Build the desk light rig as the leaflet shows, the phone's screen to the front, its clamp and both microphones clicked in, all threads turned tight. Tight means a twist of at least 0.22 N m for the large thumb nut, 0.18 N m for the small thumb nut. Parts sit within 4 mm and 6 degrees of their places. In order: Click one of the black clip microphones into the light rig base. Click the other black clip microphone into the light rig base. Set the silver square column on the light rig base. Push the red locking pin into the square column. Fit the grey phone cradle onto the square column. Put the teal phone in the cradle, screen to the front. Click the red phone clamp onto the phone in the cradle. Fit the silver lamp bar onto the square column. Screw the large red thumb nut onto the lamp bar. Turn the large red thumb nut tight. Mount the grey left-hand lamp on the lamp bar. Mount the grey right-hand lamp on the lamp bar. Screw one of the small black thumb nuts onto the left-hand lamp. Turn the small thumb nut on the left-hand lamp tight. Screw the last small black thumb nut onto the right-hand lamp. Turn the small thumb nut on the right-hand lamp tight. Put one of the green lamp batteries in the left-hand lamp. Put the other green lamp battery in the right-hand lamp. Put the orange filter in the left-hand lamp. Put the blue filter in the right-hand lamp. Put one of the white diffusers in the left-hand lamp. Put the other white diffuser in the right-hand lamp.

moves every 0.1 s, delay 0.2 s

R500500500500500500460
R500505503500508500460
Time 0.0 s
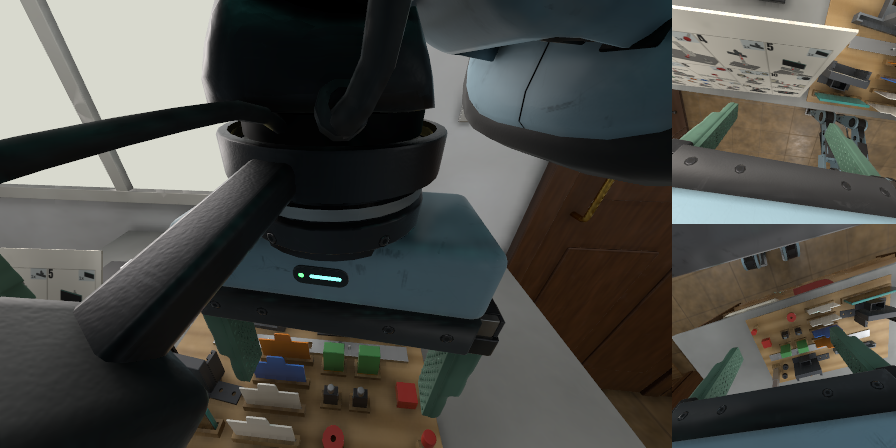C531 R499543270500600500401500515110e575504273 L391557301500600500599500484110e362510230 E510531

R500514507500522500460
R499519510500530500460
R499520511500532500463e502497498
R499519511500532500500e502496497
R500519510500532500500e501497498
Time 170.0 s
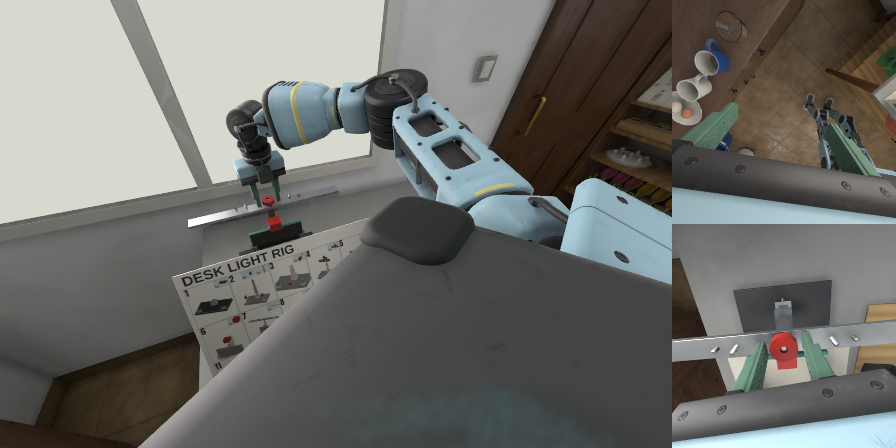C543 R451602380500600500580500560042e524534355 L360559192500600500566500575110e405510130 E451543

R500500500500447499500
R500501499500447500500
R500500500500446500500
R500500500500446500500
R500500500500447500500e501500501
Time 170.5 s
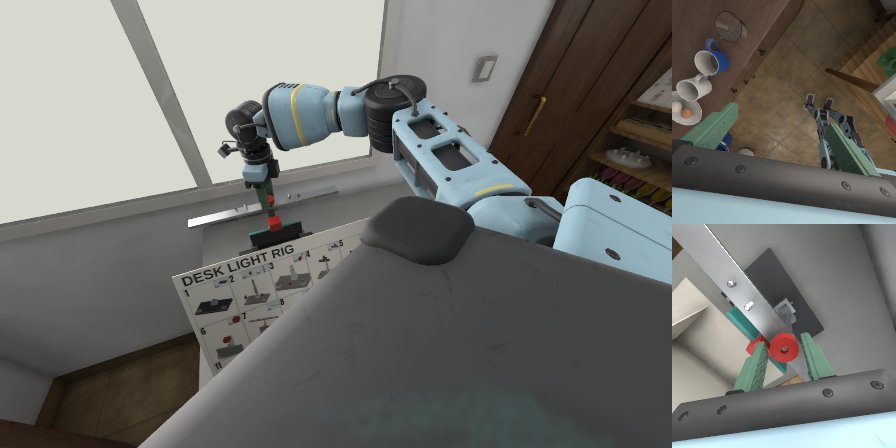C543 R451602380500600500490500600042e524536356 L360559192500600500566500575110e405510130 E451543

R501500500500447499500
R500500500500446499500
R500499500500446500500
R500500500500446500500
R500500500500447499500
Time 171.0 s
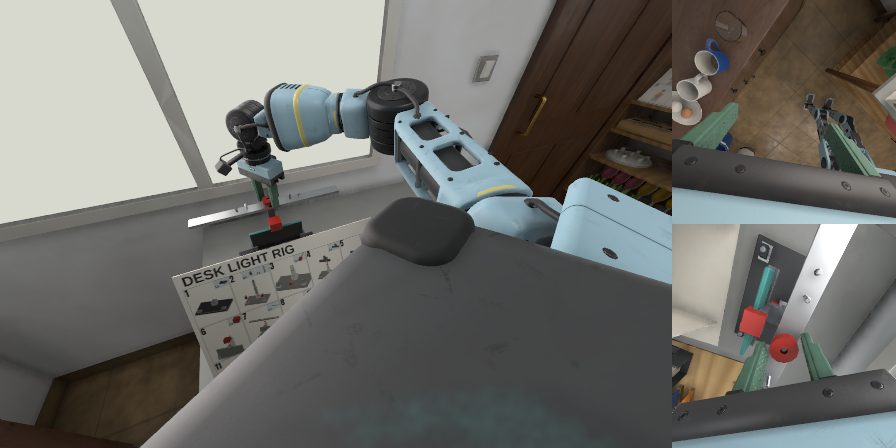C543 R452602380500600500410500543042e525537356 L361558192500600500566500575110e406510129 E451543

R500500500500447499500e499500500
R500501500500450500500
R500500500500469500500
R500499500500490500500
R500500500
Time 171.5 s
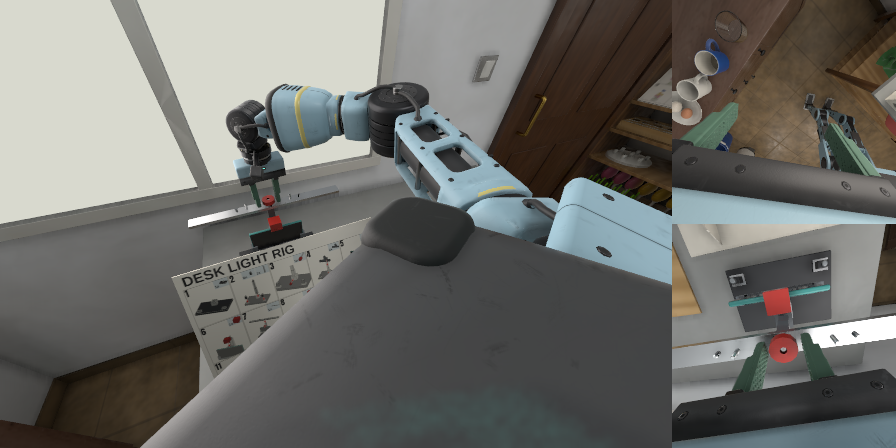C543 R452602380499600500416500446042e525538356 L361558192500600500566500575110e406510129 E451543

R500501500500500500500
R500500500500496500500
R500500500500477499500
R500500500500461499500
R500500500500471500500
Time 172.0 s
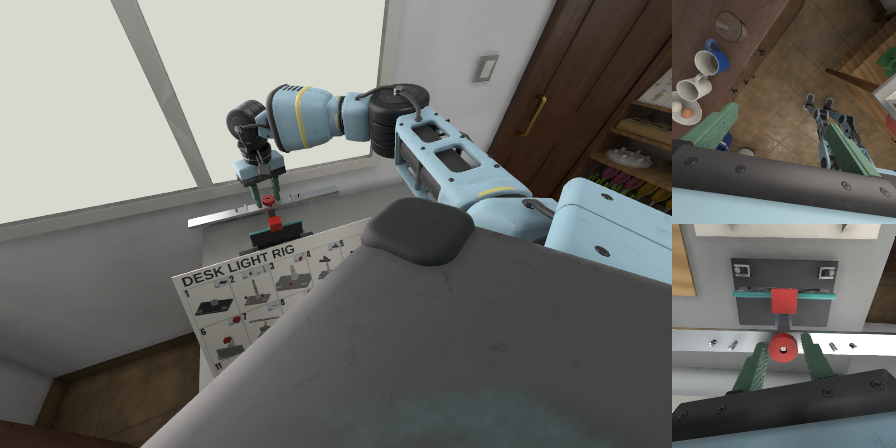C543 R452602380499600500423500437042e525539356 L361558192500600500566500575110e406510129 E451543

hold
hold
hold
R500500500500500500482
hold
hold
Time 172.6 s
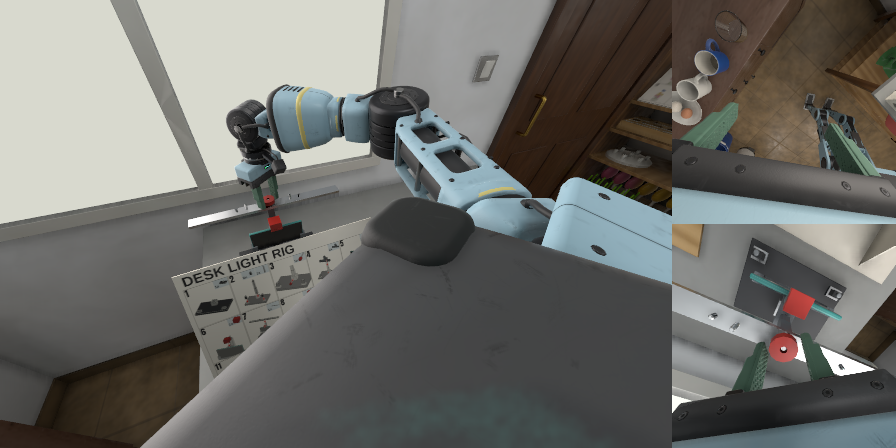C543 R452602380500600500452500412042e525539356 L361558192500600500566500575110e406510129 E451543

hold
hold
hold
R500500500500512500490
R500501500500534500500
R500501500500549500500e498495499
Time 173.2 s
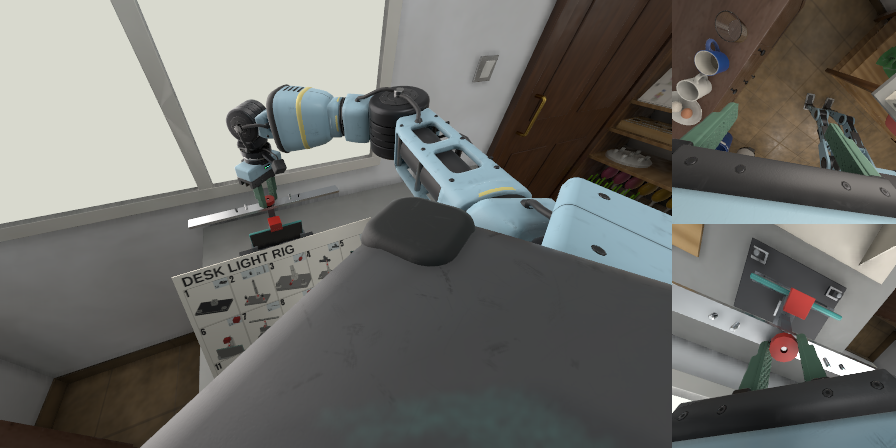C543 R452602380500600500450500413032e525539356 L361558192500600500566500575110e406510129 E451543

R500501500500553500500
R500501500500554500500
R500501500500553500500
R500501500500553500500
R500501500500554500500
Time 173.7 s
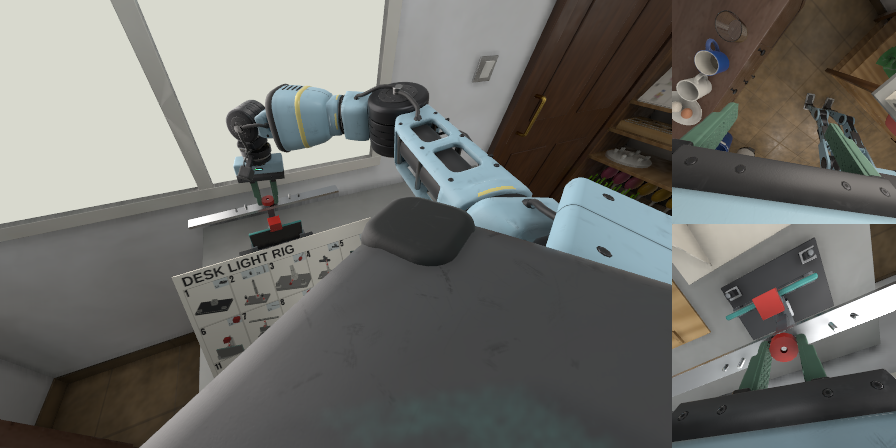C543 R451602380499600500401499489032e525538356 L361559192500600500566500575110e406510129 E451543

R501501500500554500500e498495499
R501501500499553500500
R501501500499553500500
R500501500499554499500
R500501499499554499500
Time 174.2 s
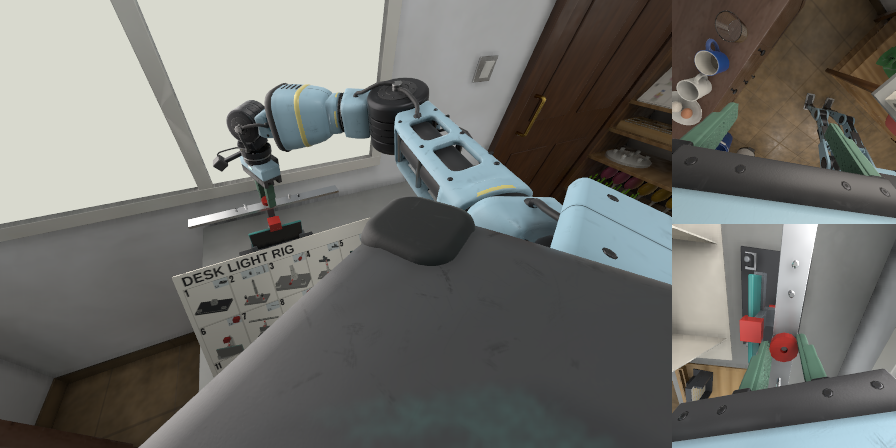C543 R451602380499600501439499579032e525537356 L361559192500600500566500575110e405510129 E451543

R501501499499554500500e498495499
R501501499499553500500
R501501499499553500500
R500501499499554500500
R500501500499554500500
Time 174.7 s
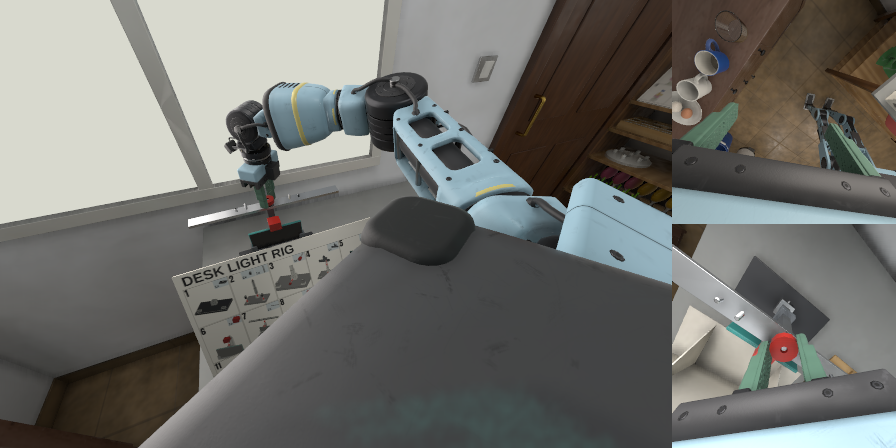C543 R451602380499600501536499593032e524535356 L361559192500600500566500575110e405510130 E451543

R500501500499553500500e498495499
R501501499499553501500
R500501499499554500500
R500501499499554500500
R500501500500554500500
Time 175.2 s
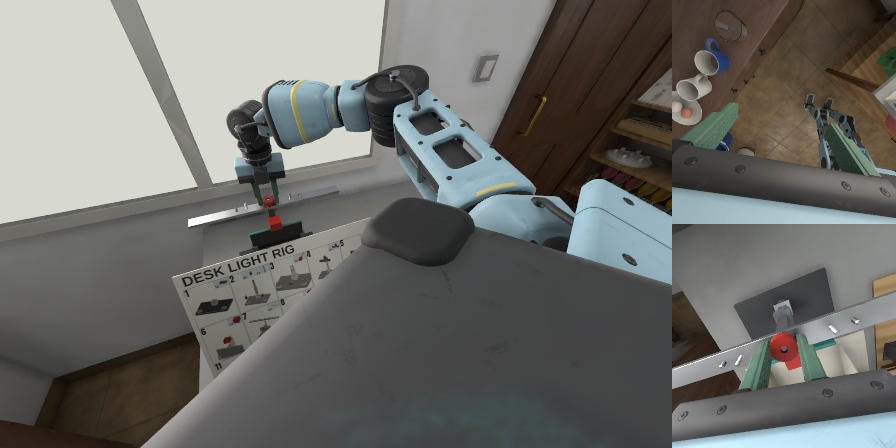C543 R452602380499600501598501517032e524533355 L361558192500600500566500575110e406510129 E451543

R501501500500553500500e498494498
R501501500499553500500
R501501500500554500500
R500501499500554500500
R500501500499554500500
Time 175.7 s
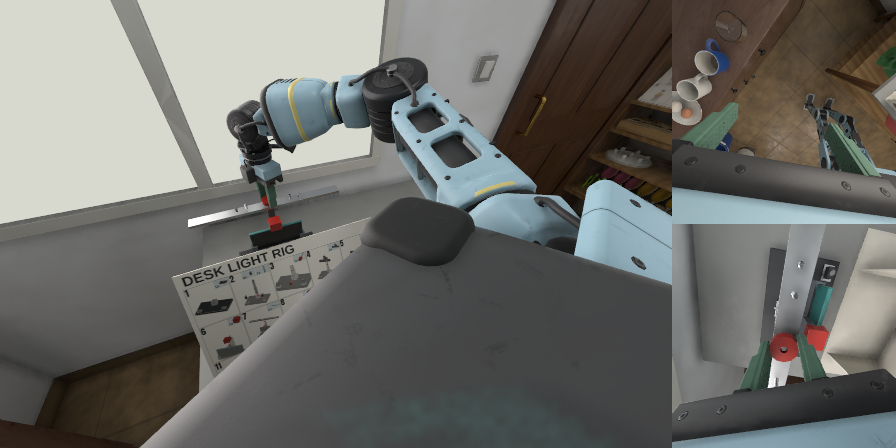C543 R452602380499600500566501425032e523530354 L361558192500600500566500575110e406510129 E451543

R500501500499541500500e496494497
R501501500499520500500
R500501499500505499510
hold
hold
